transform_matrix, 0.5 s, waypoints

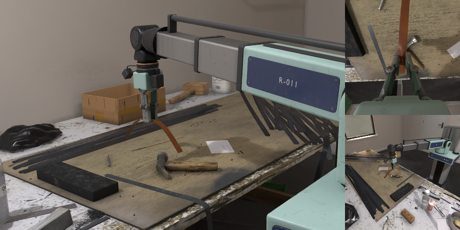R 778 -196 158, -1 0 -100, -2 -100 0, 14. Camera -165 758 493, 65 -72 -24, -75 -66 -3
matrix: 1.000 -0.019 -0.005 0.778 -0.019 -1.000 -0.003 -0.196 -0.005 0.003 -1.000 0.158; gripper: 0.014

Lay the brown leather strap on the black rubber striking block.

matrix: 1.000 -0.018 -0.004 0.845 -0.018 -1.000 0.001 0.002 -0.004 -0.001 -1.000 0.148; gripper: 0.012
